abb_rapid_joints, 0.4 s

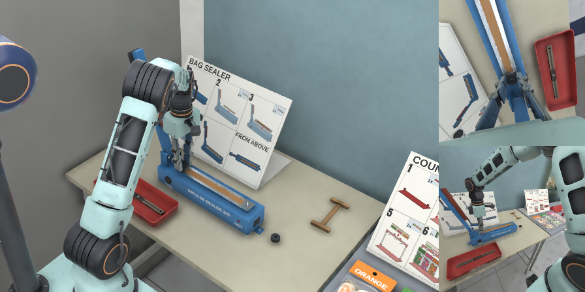R joints -2 31 23 97 -14 55 -53, 505 171 99, 0 0 -100, -100 10 0, 25. Torso joints 286. Base. Camera -425 -657 1143, 63 47 -62, 61 -80 1
MoveAbsJ [-2.3,30.8,23.2,97.4,-14.2,55.0,-53.5], vmax, fine, tool0;
g_MoveTo 25.4;
Set_torso [285.8];
Set_base [0.0,0.0,0.0];

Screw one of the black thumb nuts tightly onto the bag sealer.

MoveAbsJ [-11.4,29.7,11.4,97.2,-7.0,54.1,-7.2], vmax, fine, tool0;
g_MoveTo 15.9;
Set_base [0.1,0.1,0.0];
